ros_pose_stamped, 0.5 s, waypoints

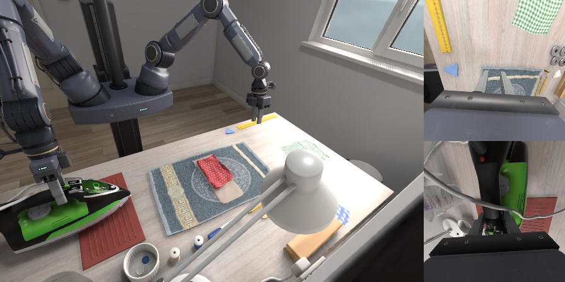R 572 -278 149, 34 -1 -94, -94 2 -34, 44. L 504 490 143, 21 -1 -98, 98 -4 21, 26. Camera 1049 -141 641, -63 45 -63, 52 85 8
right_pose: {position: {x: 0.5716, y: -0.2781, z: 0.1492}, orientation: {x: -0.689, y: 0.703, z: -0.126, w: 0.119}}
right_gripper: {position: 0.0437}
left_pose: {position: {x: 0.5041, y: 0.4903, z: 0.1431}, orientation: {x: 0.718, y: 0.688, z: 0.074, w: 0.077}}
left_gripper: {position: 0.0262}

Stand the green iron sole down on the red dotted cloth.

right_pose: {position: {x: 0.5720, y: -0.2730, z: 0.1637}, orientation: {x: -0.689, y: 0.704, z: -0.125, w: 0.123}}
right_gripper: {position: 0.0338}
left_pose: {position: {x: 0.5042, y: 0.4903, z: 0.1427}, orientation: {x: 0.718, y: 0.688, z: 0.074, w: 0.077}}
